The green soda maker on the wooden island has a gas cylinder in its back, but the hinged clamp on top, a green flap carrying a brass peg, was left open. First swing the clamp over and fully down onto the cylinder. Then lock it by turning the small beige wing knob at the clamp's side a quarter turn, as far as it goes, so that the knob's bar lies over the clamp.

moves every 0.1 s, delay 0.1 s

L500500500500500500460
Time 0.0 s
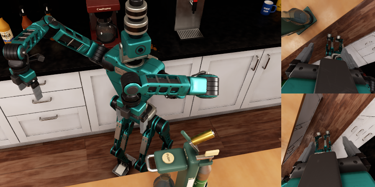C546 R387706453500600500417500556094e397669524 L494706411500600500418500557094e563671428

L506496497496497503460
L517491493490493507460
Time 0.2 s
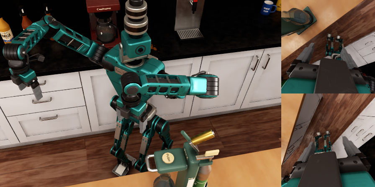C546 R386706453500600500417500556094e397669524 L494706411499600499417500556086e563671428

L528482489484489509460
L534473484479485509460
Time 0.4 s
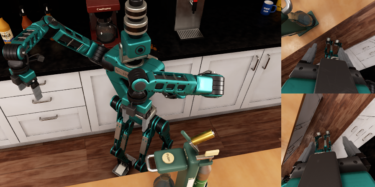C546 R386706453500600500417500556094e397669524 L499703409493599489414500550068e568672429

L534467482476483508460
L532464482475482507460
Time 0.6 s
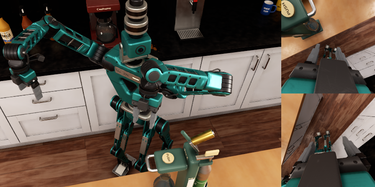C546 R387706453500600500417500556094e397669524 L507696405489595471408501539050e577674433

L528462482475482507460
L525461481474483507463e514503512
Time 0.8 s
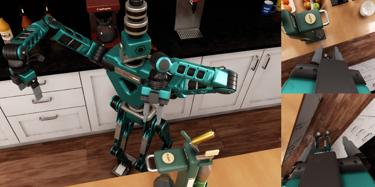C546 R387706453500600500417500556094e397669524 L514688401489587452403501526032e583675438

L521461479473484507500e510503509
L516460477472486507500e507501508
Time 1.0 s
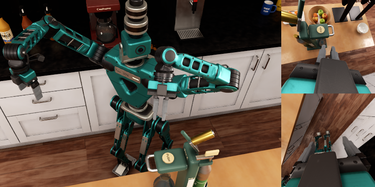C546 R387706454500600500417500556094e397669524 L519679396491575434401499513014e586675440

L512463478475489505500
L508472481481492503500
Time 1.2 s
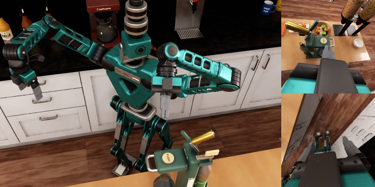C546 R387706453500600500417500556094e397669524 L522670391495559419400495503000e588676442

L504482487488495502500
hold
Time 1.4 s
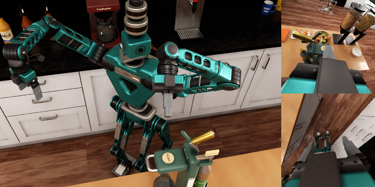C546 R387706453500600500417500556094e397669524 L524665387498548412400493498000e588675443

hold
hold
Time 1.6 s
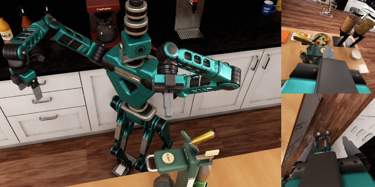C546 R387706453500600500417500556094e397669524 L524664386499546411400493498000e588675443

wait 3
L500501499
hold
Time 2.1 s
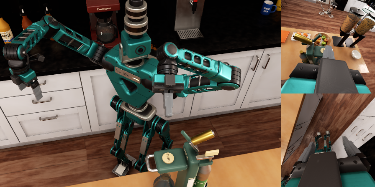C546 R387706453500600500417500556094e397669524 L524664386499546411400493498000e588675443

hold
hold
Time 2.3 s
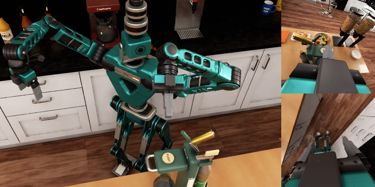C546 R387706453500600500417500556094e397669524 L524664386499547411400493498000e588675443

L500511488503494502500
L501522475507489504500
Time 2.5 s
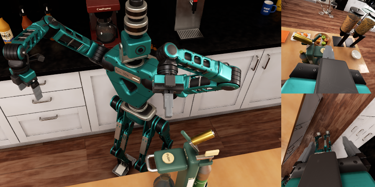C546 R387706453500600500417500556094e397669524 L524664386499547411400493498000e588675443

L502525471507488505500
L503522473506489505500
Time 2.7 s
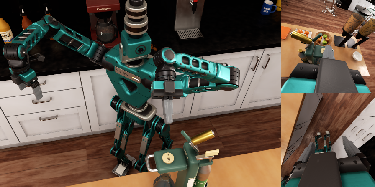C546 R387706454500600500417500556094e397669524 L524669381505551414401490489000e586674441

L506516477504489505500
L510510482503489505500e494501491
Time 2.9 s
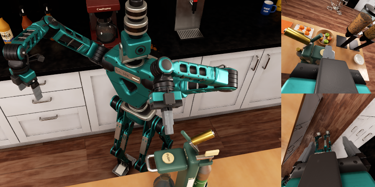C546 R387706453500600500417500556094e397669524 L525674375510556418403487480000e583674439

L514502491501489505500
L519493498500488504500
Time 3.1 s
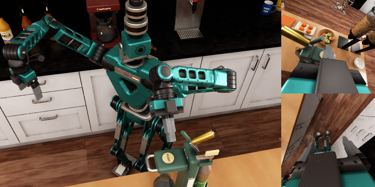C546 R387706453500600500417500556094e397669524 L527676370515558420406484471000e582674437

L525484503498488504500
L530481505497488504500
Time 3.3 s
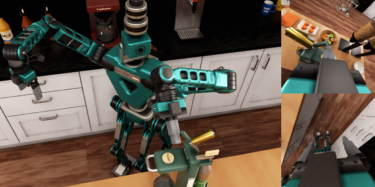C546 R387706453500600500417500556094e397669524 L531675370520559422409481462000e582673438

L536484506498488504500e510499513
L540489506498488504500e512498519
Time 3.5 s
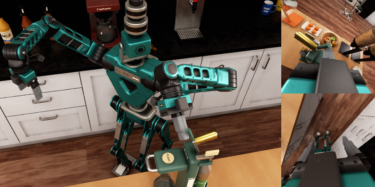C546 R386706453500600500417500556094e397669524 L537671371526558423414477455000e583673439

L541495507499488504500e514499520
L539502507500488504500e514501519
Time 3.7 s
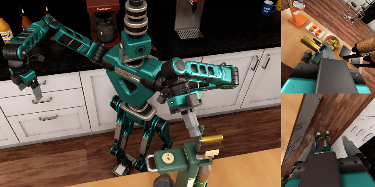C546 R386706453500600500418500557094e397669524 L546669372531558425419474447000e586673443

L536509506501489505500e514502519
L533514505501490506500e513503518
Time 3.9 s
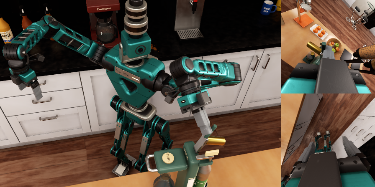C546 R387706453500600500417500556094e397669524 L555669373536559427425471440000e589673448

L529518505502490506500e513506514
L525521504502491507500e512508511
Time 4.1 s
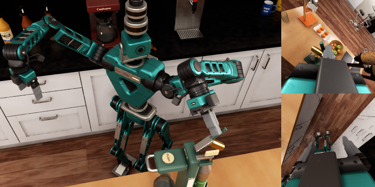C546 R387706453500600500417500556094e397669524 L563672374538561431432468434000e593674452

L519523503503492509500e511507510
L515523503503493510500e509506509
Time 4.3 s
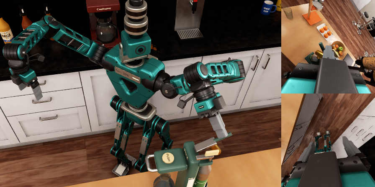C546 R387706453500600500417500556094e397669524 L568677375539564434438466429000e595676454

L510520502502493510500e506504508
L506516501502493510500e504504503
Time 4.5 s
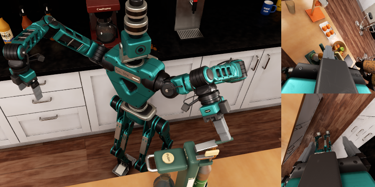C546 R387706453500600500417500556094e397669524 L572682376538569438445463425000e598677456

L503510501502493511500
L502505501502493511532
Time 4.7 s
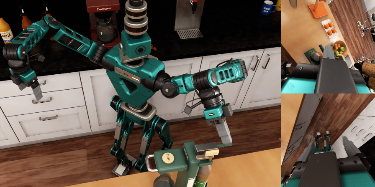C546 R387706453500600500417500556094e397669524 L573686376535573441452460422000e599678457

L499497500501493511500
L496490499500492511500
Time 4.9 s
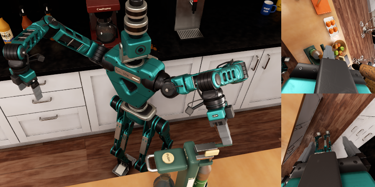C546 R387706453500600500417500556094e397669524 L574687376532577444460457419000e599679456

L492490496500492512500
L489492493501492512500
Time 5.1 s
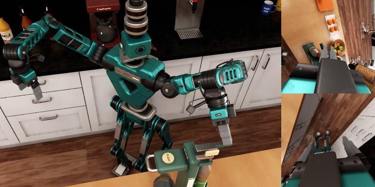C546 R387706453500600500417500556094e397669524 L573685376528579446469454416014e597678456

L486494490502492512500
L484495489503492512500
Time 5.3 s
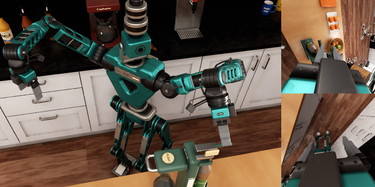C546 R387706453500600500417500556094e397669524 L571683374524582449479453414032e595675454

L483494490504491512500
L482494491505491512500
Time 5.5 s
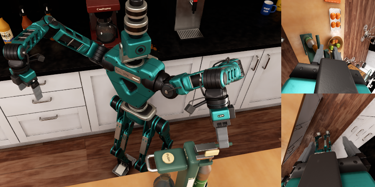C546 R387706453500600500417500556094e397669524 L567682372519586452489453412032e591673451

L480494491505491511500
L481495492505491511500
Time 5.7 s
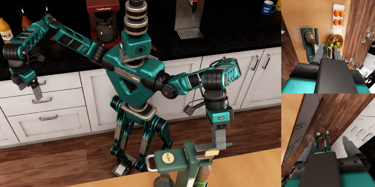C546 R387706453500600500417500556094e397669524 L563680370514589457500457410032e586670448

L488497495503494507500
hold
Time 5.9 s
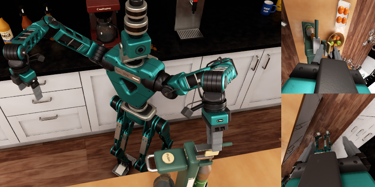C546 R386706453500600500417500556094e397669524 L559679368510592462510461409032e581667445

hold
hold
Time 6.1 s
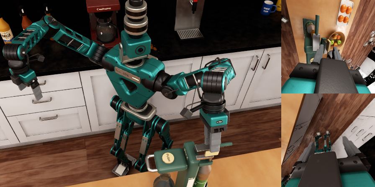C546 R386706453500600500417500556094e397669524 L557679368509592463513462408032e580667445

hold
hold
L501508497504500498500
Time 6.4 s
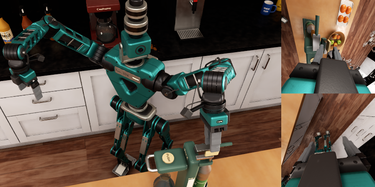C546 R387706453500600500417500556094e397669524 L558679368509592463513462408032e580667445

L502515493507499497497
L502516492506499498500
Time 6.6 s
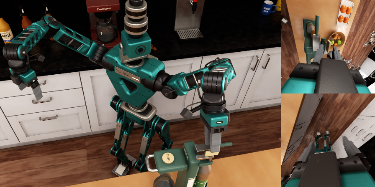C546 R387706454500600500417500556094e397669524 L558680367510593465512464408032e579667444

L501512494503500498500
L501506498501500499497
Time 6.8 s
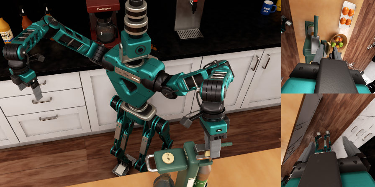C546 R386706453500600500417500556094e397669524 L558684365512595470512468406030e577668441

hold
L500500500500500500497
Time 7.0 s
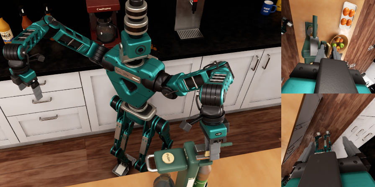C546 R387706453500600500417500556094e397669524 L558686365513595471512469406027e577668441

hold
L500500500500500500497
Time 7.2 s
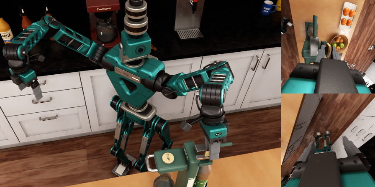C546 R387706453500600500417500556094e397669524 L558686365513595471512469406024e577668441

hold
L500500500500500500497
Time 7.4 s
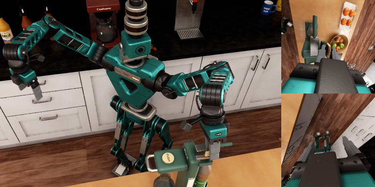C546 R387706453500600500417500556094e397669524 L558686365513595471512469406021e577668441

hold
L500500500500500500497
